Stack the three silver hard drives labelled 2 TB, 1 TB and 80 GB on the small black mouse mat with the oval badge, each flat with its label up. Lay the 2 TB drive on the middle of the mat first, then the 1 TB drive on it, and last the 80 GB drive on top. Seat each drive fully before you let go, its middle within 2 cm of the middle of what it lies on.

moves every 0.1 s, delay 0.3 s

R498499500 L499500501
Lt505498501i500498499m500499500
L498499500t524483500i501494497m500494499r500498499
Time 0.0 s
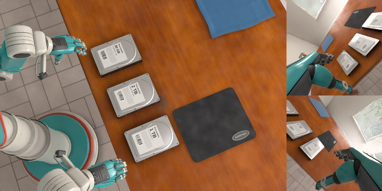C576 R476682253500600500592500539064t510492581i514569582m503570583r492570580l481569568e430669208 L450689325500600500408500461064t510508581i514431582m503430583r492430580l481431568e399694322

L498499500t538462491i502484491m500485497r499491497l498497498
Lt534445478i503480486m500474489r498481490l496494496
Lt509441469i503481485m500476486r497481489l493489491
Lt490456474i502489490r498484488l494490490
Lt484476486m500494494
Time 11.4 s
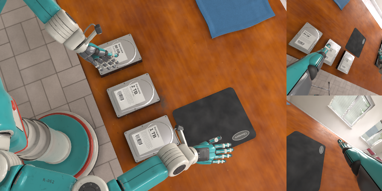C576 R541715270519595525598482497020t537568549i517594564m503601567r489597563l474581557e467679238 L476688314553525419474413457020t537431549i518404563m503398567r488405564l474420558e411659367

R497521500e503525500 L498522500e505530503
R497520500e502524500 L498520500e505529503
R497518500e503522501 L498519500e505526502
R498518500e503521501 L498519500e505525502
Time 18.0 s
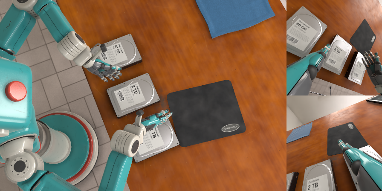C576 R502722300494544590590542486019t537568549i517595564m503599570r488596564l473582555e464708224 L476715314553524419472414456020t537431549i518404563m503398567r488405564l474420558e416699371

R486496506512503506500 L499499500501500499500
R489495504508502504500
R493496502505501503500
R496497501
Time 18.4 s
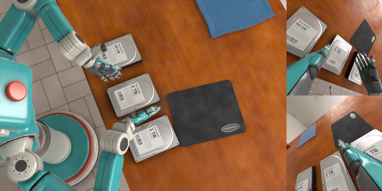C576 R495719304495525597584554491019t537568549i517595564m503599570r488595564l473582555e463710223 L476716314553524419472414456020t537431549i518404563m503398567r488405564l474420558e416699371

hold
hold
hold
hold
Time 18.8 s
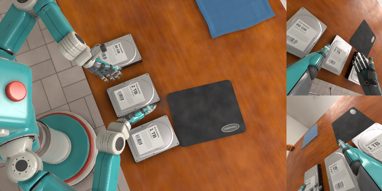C576 R492718305496516599581558493019t537568549i517595564m503599570r488595564l473582555e463711222 L476715315553524419472415456020t537431549i518404563m503398567r488405564l474420558e416699371

hold
R497499501e501497500
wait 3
R496509499 L499509501501500497500
R492518499501501499500 L499519501502500494500
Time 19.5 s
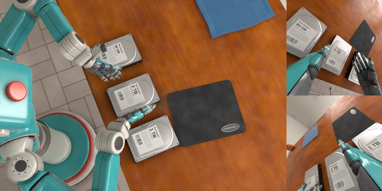C576 R492717305496516599581558494019t537568549i517595564m503599570r488595564l473582555e463710222 L476715315553524419472415456020t537431549i518404563m503399567r488405564l474420558e416699371

R493521500 L498522500502500495500
R496520502 L499520498
R496514504 L501514496
R495507506 L502507494
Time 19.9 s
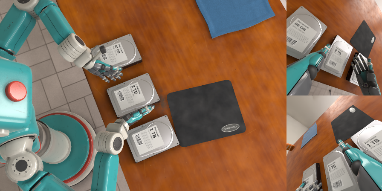C576 R491721305497516599581558493019t537568549i517595564m503599570r488595564l473582555e462712221 L476719315554523419468417454020t537431549i518404563m503398567r488405564l474420558e415701372

R493502506 L504502495
R491500505 L506500496
R490499504m499501499 L507500496r500501501
R489499505m498500500l500499501 L508499496r501501501l500499499
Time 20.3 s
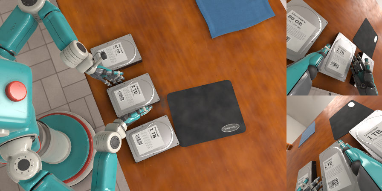C576 R489727306497516599581558493019t537568549i517595564m503600569r488595564l473582555e462715222 L477725314555523419467418454020t537431549i518404563m503398567r488405564l474420558e417705372

R490498505l500499501 L507497495i500501501m501503503r501501502l500500499
R493496504m497498502r498496505 L505495495m502503504l501502501
R495489503m497496504r498495507 L502489496i501502503m503505507l501502502
R496483503m497495506r498494508l499496505 L500483497i502503504m503506508r502504505
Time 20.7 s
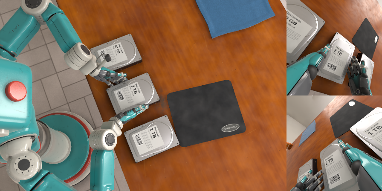C576 R486728308498516599582557492022t537568549i517595564m504604563r490599560l474584552e463715223 L480726312555524420468418453022t537431549i517403561m502396563r487402561l473418555e419705370

R497481503m498494507l499495506 L499480497m503506507l502503503
R498482503m499494507r499493508l499495506 L499482497i501504504m503506507r503504506l503503503
R498487503m500494506r499493508l499494507 L500486497i500502502m503507508r503505507l503503503
R497492503m500495505r500493508 L500492497i499500500r503506507l503503503
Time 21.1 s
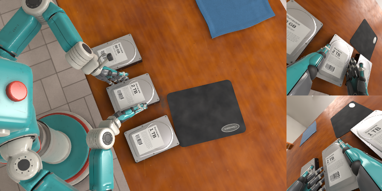C576 R485724308498517599582557492022t537568549i517595564m502606561r488600558l474585551e463714223 L481722312555525420468418452023t537431549i518402560m502395562r487401560l472417554e420702369

Rm500495504r500493508l499494507 L500495497m502508509r503507508l503504503
Rr500492509 Lm502508509r503507508l503503502
Rm500496503l499493508 Lm502508509r502507508l502501500
Rm501494505r501491510 Lm502509510r502507509l502501499
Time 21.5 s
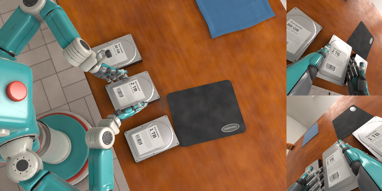C576 R486719307498517598582557492021t537568549i517595564m502604564r487599560l474584552e463712223 L480717312555525420469418452021t537431549i518406565m503395562r488401560l473418555e420700369

R498497503 L502498496r502508509l501500499
R506492502m501495506r501491510l500492508 L508492495497501496500m502510511r503510511
R516487499r501490510l500492509 L516487493496501493500l501502501
R527485496502500501500m501495506r501490511l500491510 L524485491495502491500m502511512r503511511l500501501
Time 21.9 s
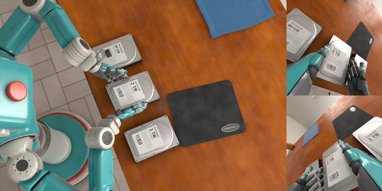C576 R486719307498517598582557492021t537568549i517595564m502603564r487598561l473583553e463712223 L480717312555525420469418452021t537431549i518405564m503396563r488402561l474418555e420700369

R534487494502501501500m501495506r502489511l500491509 L530487490495502489500m502512513r502511512e517502487
R538491494502501500500r502489511l500492508 L535492490494502488500r502512512l499501501e519504484
R539495494502501500500m500498502l500491508 L537496489494502487500m502513514l499500500e520509482
R540497494502501501500m500498503r501489510l499492507 L538498489494501487500m502514514r502512512l499500501e522514479
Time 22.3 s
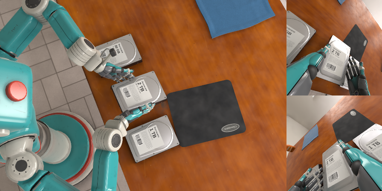C576 R493715306498518598582557491020t537568549i517595564m503602566r487597562l473582555e464710223 L487713311556520420463419454021t537431549i518405564m503395563r488402561l475418554e423700367

R540498493502502501500l499492507 L538499488494501487500m502514514r502513512l499499500
R540498494l499492507 L538499488493501487500l500500501
R540498494502501500500m500497504 L537499488493501487500m501514513l500501501
R539500495502502500500 L536501488493501487500r500512511
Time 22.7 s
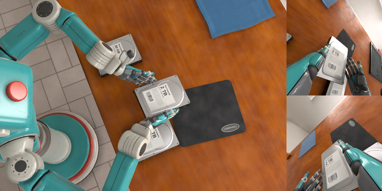C576 R511714301501518598581557489020t537568549i517595564m503601567r488596564l474581556e465709226 L502711308558507419451423458021t537431549i518405564m503396565r489403562l474418554e430702360

R536504496 L534504489493500488500
R528511497503501501500m500496504 L527512490494500490500m500513511
R519518499m500495505r502490509 L519519491495501492500m499513511r499512510
R510519502m500495504 L509519492496501494500r498511510l500500501
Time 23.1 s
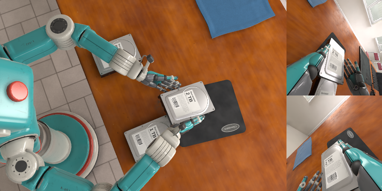C576 R530714297505518598581556486020t537568549i517595564m503601568r488595565l474581557e470710234 L519712305558493419440429463019t537431549i518405564m505399567r490404564l474419556e438707349

R503517504m500496504 L501517492m498512509l500499500
R498512505l499493506 L496512493r498511510l500500501
R495508505 L493508493m498511508r497511509l500500499
R494506506 L492505494497502498500m497509508
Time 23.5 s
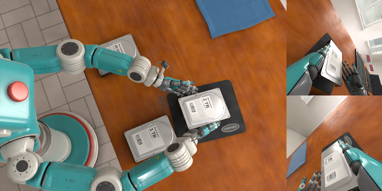C576 R541721294506518598581557485020t537568549i517595564m503601567r488596564l474580557e472712244 L530719304558485420434434464018t537431549i518405564m505401570r490405565l474419555e443714333

R494506506 L492504494m497508507
R495504504502499501500r500490509l500493506 L492501496l500500499
R495501502m498497503l500494506 L491499498m497508506r498511510e499504509
R496499500l500494505 L492498500m497507506e498504513
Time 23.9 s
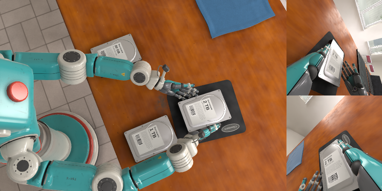C576 R542726294507518598581556484020t537568549i517595564m504601567r489596564l473581557e472714246 L531725304559484421434435464018t537431549i518405564m504402570r489405565l474419556e444715327

R496499499r498492507 L491498502m496506505l499500499e499503513
R496498498m498498502r497492506 L491497502m496504504r497508507l499499498
R496498497m500502498l499498502 L491497503m497504503l499498497
R496498496m501503497r497493505l499499501 L491497503m498503502
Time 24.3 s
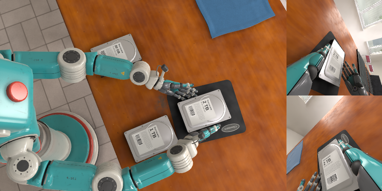C576 R542727293507518598581556484019t537568549i517595564m504600569r491594567l474579559e472715246 L530726304558483420433435464017t537431549i518405564m504404572r489407567l475420558e443716329

R496498495r497497502l499502499 L491497504m499501501r500503502
R496497492l500504496 L490496507m501496497r500501501
R495497489r498501499l500504496 L488496509m502494495r501497497
R495497491r500506495l501503497 L489497507m502494494r502493494
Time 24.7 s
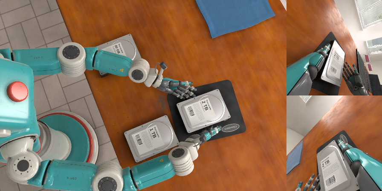C576 R543727291506517598581557486019t537568549i517595564m502600569r489588571l474575562e472714247 L529726306557482420432435466015t536431549i518405564m501408576r487412572l474420558e443716334

R495498496r501507494l500502498 L492498504m502494494r502494494l500501500
Rr502506495 Lm501496496r501495495
Lr500496496
R496498500r500502498 Ll499498497
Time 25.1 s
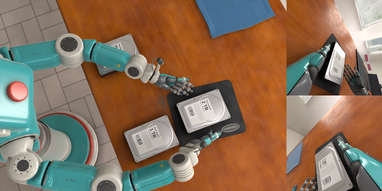C576 R543727288506516599581557486020t537568549i517595564m503601568r487588571l474580558e472714245 L527725309557481420432435467017t537431549i518405564m502403571r487411571l474420557e441716341

Rr500502498
Lr500500499
Lr500499499
Ll500498498
Lr500499499
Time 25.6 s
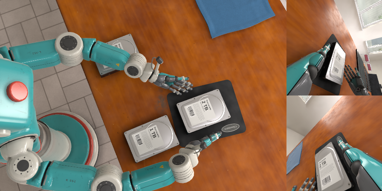C576 R543727287506516599581558486020t537568549i517595564m503601568r488594565l474581557e472714244 L526725310557481420432435467019t536431549i518405564m503399568r488404564l474421559e441716341

L495498499r500499499e500506498
Le499510497
R495499500 L495498500
R491493498 L490492498e498502506
R484486496 L484485495
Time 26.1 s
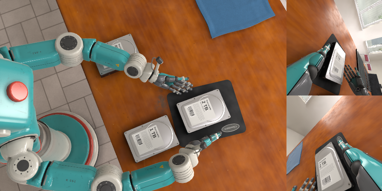C576 R543727287506516599581558486020t537568549i517595564m503601568r488596564l474581557e472714244 L526725310557481420432435467019t536431549i518405564m503399568r488403563l474419557e441716341

R477482492 L476483490501500502500
R472482490500499500500 L471483484502500504500
R468485488500498500500 L467485478504499506500
R464489485500497500500 L464489472506499509500
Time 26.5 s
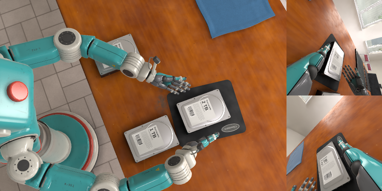C576 R539723286506516599581558486020t537568549i517595564m503601568r488596564l474581557e471714239 L523721308557482420432435467019t536431549i518405564m503399568r488403563l474419556e439716345

R461493483500497500500 L462493468507499512500
R459496483500496501500 L462495466508499513500
R460498484499496501500 L464497467508500513500
R463498485499496501500 L466498469507500512500
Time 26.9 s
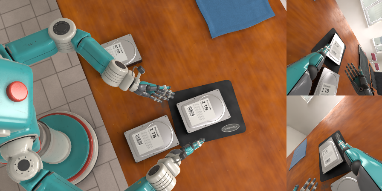C576 R526718280503516599581558488020t537568549i517595564m503601568r488596564l474581557e464713224 L510716298559494420440430461019t536431549i518405564m503399568r488403563l474419556e437713351

R469499487500496500500 L471499474506500510500
R478499491 L479499482505500507500
R486499495500499500500 L487499490503500504500
R492499498 L493499495501500502500
